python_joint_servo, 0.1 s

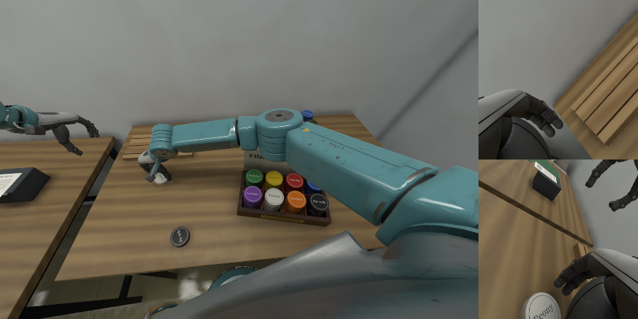R joints 81 -3 -93 65 56 -48 33, 538 135 33, 0 0 -100, 71 71 0, 68, tips 15 5 124, 21 89 125, 4 88 125. L joints 94 46 -90 65 91 -50 -4, 658 316 143, 0 0 -100, -92 38 0, 65, tips 15 -7 125, 22 -87 125, 4 -86 125. Torso joints 307. Base. Head -20 51. Camera 140 -26 516, 58 -21 -78, -35 -94 0
right.servo_j([1.407, -0.051, -1.627, 1.132, 0.985, -0.840, 0.577])
right.gripper.move(0.068)
right.move_thumb(0.015, 0.005, 0.124)
right.move_index(0.021, 0.089, 0.125)
right.move_middle(0.004, 0.088, 0.125)
left.servo_j([1.642, 0.800, -1.568, 1.143, 1.593, -0.877, -0.063])
left.gripper.move(0.065)
left.move_thumb(0.015, -0.007, 0.125)
left.move_index(0.022, -0.087, 0.125)
left.move_middle(0.004, -0.086, 0.125)
torso.move(0.307)
base.move(0.000, 0.000, 0.000)
head.move(-0.352, 0.898)

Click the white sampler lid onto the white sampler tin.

right.servo_j([1.390, -0.057, -1.631, 1.113, 0.974, -0.824, 0.572])
right.gripper.move(0.065)
right.move_thumb(0.015, 0.007, 0.124)
right.move_index(0.021, 0.086, 0.125)
right.move_middle(0.004, 0.085, 0.125)
